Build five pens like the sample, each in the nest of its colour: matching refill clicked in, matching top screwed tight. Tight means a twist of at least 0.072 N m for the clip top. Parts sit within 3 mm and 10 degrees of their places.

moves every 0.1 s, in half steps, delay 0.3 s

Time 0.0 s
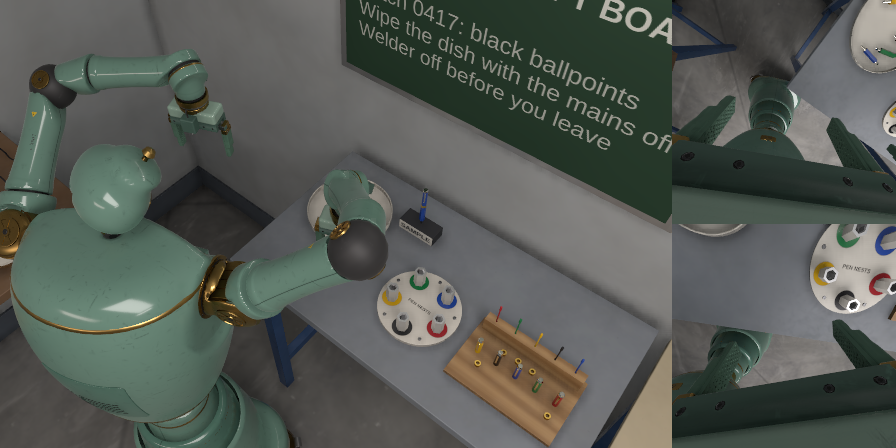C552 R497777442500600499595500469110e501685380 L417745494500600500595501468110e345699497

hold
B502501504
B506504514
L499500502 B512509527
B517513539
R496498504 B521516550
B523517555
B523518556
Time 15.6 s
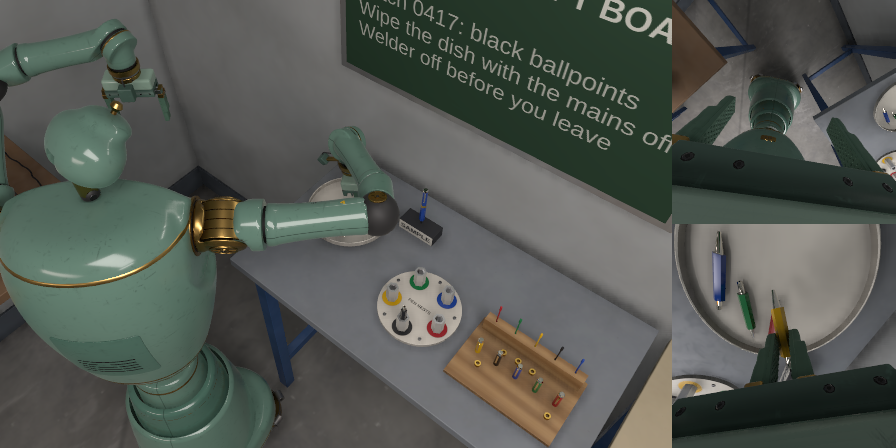C552 R508811506521598496524499597014e513739441 L376745521499600500600501499110e306699502

R528472394486516466500
R528474394483518467500
R529474392482520464500
R529476392480520463500
R530480394477520462500e492478521
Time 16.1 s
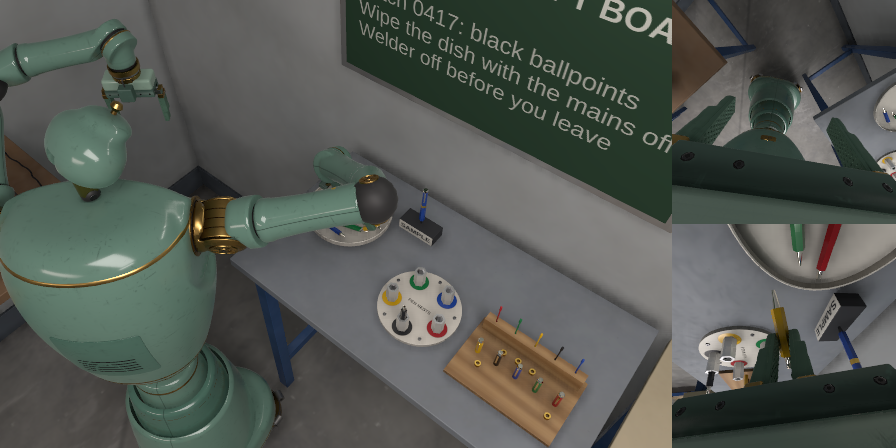C552 R515804479548586481538499592014e510717432 L376745521499600500600501499110e306699502

R529482396474524458500e499498533
R525488414472524457500
R518494437470522461500
R511500461475518470500
R504504478482514478500
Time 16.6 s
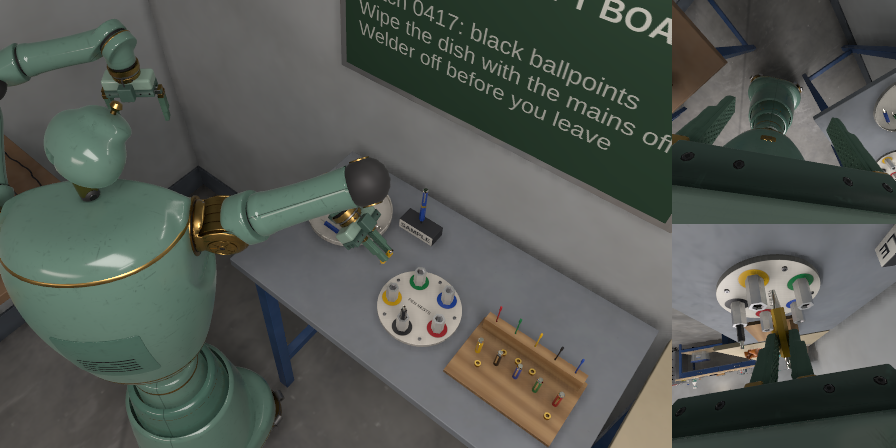C552 R522798451567560457554500584014e506708435 L375745521499600500600501499110e306699502

R501502489490508488500
R499500497496502496500
R500500500
hold
R500502500
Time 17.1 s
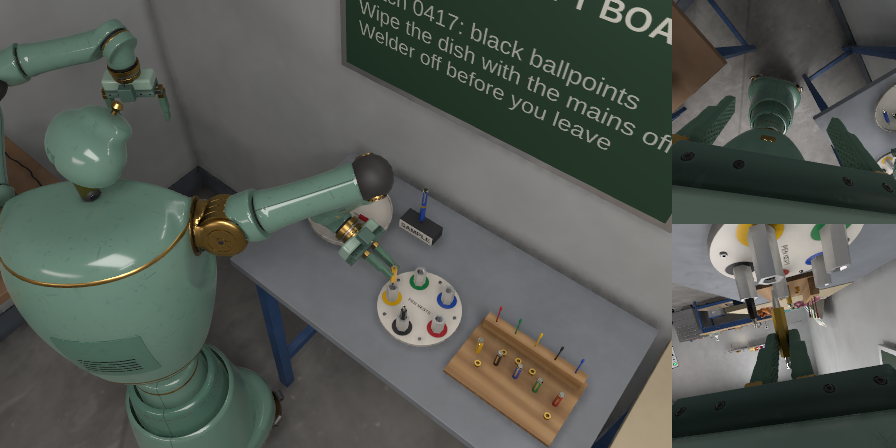C552 R525798441571533438566500576014e509718446 L376745521499600500600501499110e306699502

R498516499500498500500
R498532499500496500500
R500536500
R500530500
R499524497
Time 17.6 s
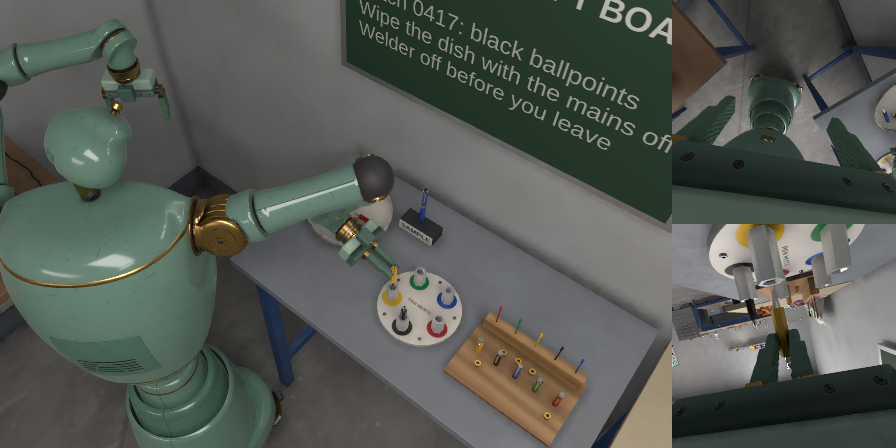C552 R525799442572532438565500576014e510720446 L375745521499600500600501499110e306699502

R498522499
R500524500
R498528499
R498518499
hold
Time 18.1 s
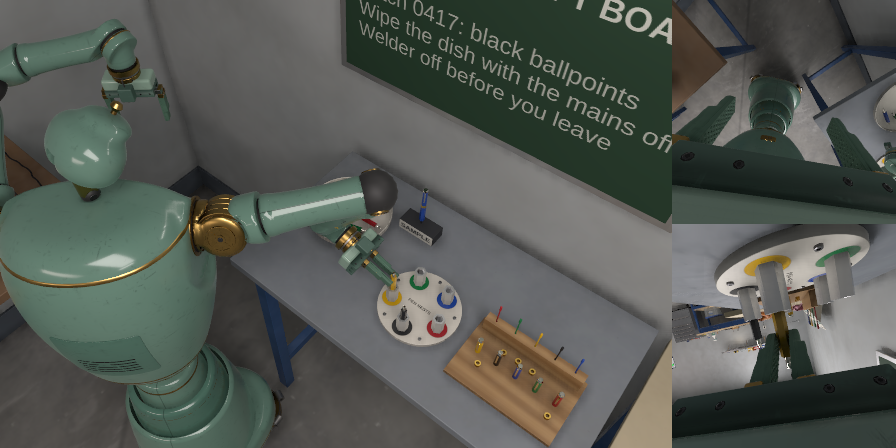C552 R525807442573532439564500577014e512729445 L375745521499600500600501499110e306699502

hold
R498500499501500503514
hold
R500498500500500500500
hold
